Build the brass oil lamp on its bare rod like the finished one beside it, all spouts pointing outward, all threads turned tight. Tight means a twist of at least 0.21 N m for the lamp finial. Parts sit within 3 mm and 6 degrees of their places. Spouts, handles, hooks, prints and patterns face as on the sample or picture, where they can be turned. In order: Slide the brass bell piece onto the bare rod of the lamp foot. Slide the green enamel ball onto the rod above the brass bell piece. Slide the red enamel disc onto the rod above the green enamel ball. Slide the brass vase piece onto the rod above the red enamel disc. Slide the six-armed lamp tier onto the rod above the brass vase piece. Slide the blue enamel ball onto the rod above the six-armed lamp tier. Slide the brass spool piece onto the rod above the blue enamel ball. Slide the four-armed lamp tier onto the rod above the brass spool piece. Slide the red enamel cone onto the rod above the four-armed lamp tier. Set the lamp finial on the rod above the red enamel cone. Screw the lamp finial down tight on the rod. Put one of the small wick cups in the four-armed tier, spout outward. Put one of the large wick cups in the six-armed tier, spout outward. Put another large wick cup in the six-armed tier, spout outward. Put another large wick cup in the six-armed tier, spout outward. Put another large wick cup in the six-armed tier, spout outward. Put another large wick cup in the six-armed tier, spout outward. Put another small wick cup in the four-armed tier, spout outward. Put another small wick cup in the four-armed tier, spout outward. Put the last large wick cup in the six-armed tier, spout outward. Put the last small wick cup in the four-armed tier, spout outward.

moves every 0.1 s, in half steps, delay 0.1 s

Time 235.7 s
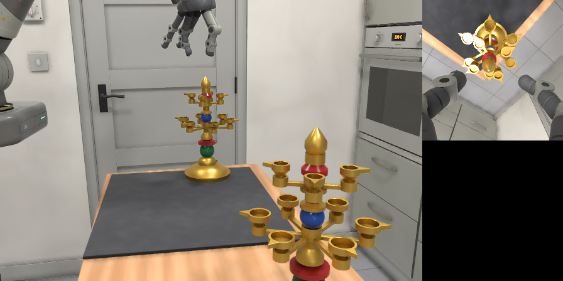C514 R490506555500600500430500572070t500453676i530624657m500545678r470624658e401437512

R499494504
R500500500r500501499
hold
hold
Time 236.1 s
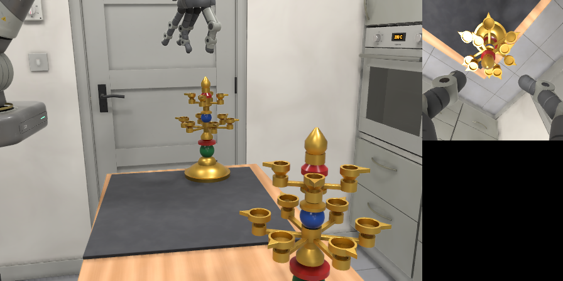C514 R490505556500600500430500572070t500453676i530624657m500545678r470624658e401437512

hold
hold
hold
hold
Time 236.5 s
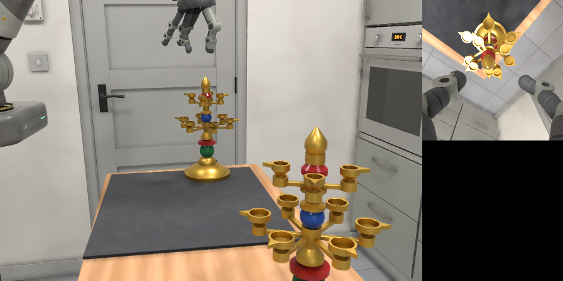C514 R490505556500600500430500572070t500453676i530624657m500545678r470623658e401437512

hold
hold
